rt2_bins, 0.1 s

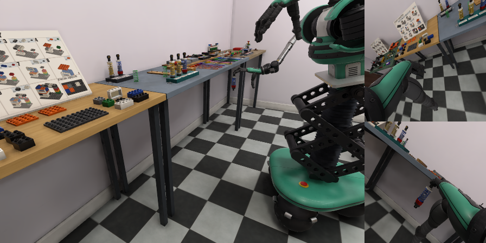R 454 -298 714, 57 6 -82, 82 4 57, 96, tips 16 -36 106, 21 130 107, 4 130 108, -12 131 104, -31 124 85. L 361 432 1021, -1 0 -100, -98 -19 1, 96, tips 15 12 123, 21 -106 124, 4 -106 125, -13 -107 122, -28 -104 102. Base. Camera 449 1136 1042, 28 -87 -41, -96 -29 -3

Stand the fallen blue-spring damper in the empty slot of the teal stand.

0 127 135 137 129 128 140 0 128 128 128 128 128 128 128 129 129 128 128 128 128 128 128 128 128 128 128 128 128 0 128 128 128 128 128 128 128 128 128 128 128 128 128 128 128 128 128 128
